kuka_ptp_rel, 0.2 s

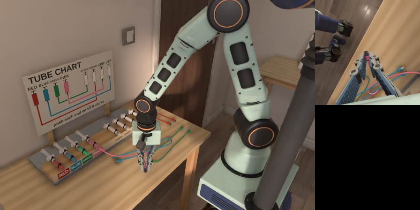R joints -42 18 -14 135 10 27 -115, 321 164 96, 0 0 -100, 70 71 0, 10. Torso joints 365. Base. Camera -118 660 781, 53 -66 -53, -76 -64 4

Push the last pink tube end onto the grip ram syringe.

PTP_REL {A1 0.18, A2 -0.59, A3 -6.08, A4 -2.27, A5 1.88, A6 3.84, A7 11.93}
GRIP(0.0)
